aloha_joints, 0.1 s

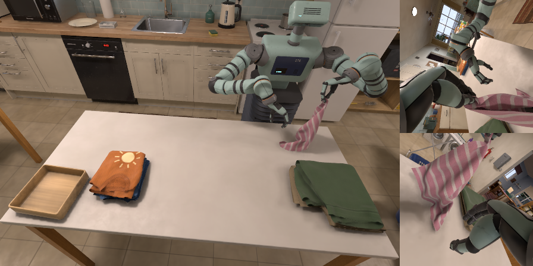R joints 60 54 -29 109 99 -83 26, 541 -128 961, 8 11 -99, 60 79 14, 45, tips 13 11 105, 17 69 105, 3 68 105. L joints 82 44 -28 100 115 -91 -1, 533 32 1103, 35 -19 -92, 0 98 -20, 0, tips 11 -35 105, 18 -38 104, 3 -37 105. Torso joints 187. Base. Camera 1315 -473 1610, -72 -3 -70, -6 100 2
[1.426, 0.771, -0.494, 1.749, 2.002, -1.581, -0.011, 0.00, 0.011, -0.035, 0.105, 0.018, -0.038, 0.104, 0.003, -0.037, 0.105, 1.043, 0.942, -0.498, 1.902, 1.720, -1.449, 0.451, 0.56, 0.013, 0.011, 0.105, 0.017, 0.069, 0.105, 0.003, 0.068, 0.105, 0.187, 0.000, 0.000, 0.000]

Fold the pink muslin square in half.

[1.476, 0.772, -0.475, 1.704, 2.036, -1.580, -0.016, 0.00, 0.018, -0.069, 0.084, 0.015, -0.017, 0.091, 0.005, -0.027, 0.098, 1.043, 0.942, -0.498, 1.902, 1.721, -1.449, 0.451, 0.56, 0.013, 0.011, 0.105, 0.017, 0.068, 0.105, 0.004, 0.069, 0.105, 0.187, 0.000, 0.000, 0.000]
